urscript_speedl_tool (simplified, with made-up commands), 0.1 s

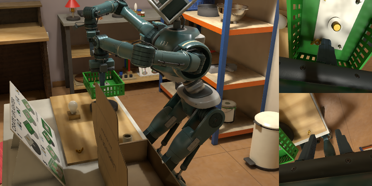R -256 549 1854, 0 100 0, -15 0 99, 44. L -174 621 1556, -1 100 2, 94 1 33, 0. Base. Camera 1522, 0 39 92, 100 0 0

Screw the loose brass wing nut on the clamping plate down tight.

right: speedl(in_tool([0.000, 0.000, 0.000, 0.00, 0.00, 0.00]), a=5)
right: rq_move(154)
left: speedl(in_tool([-0.035, -0.047, -0.001, 0.00, 0.00, 0.00]), a=5)
left: rq_move(162)
set_base([0.000, 0.000, 0.00])
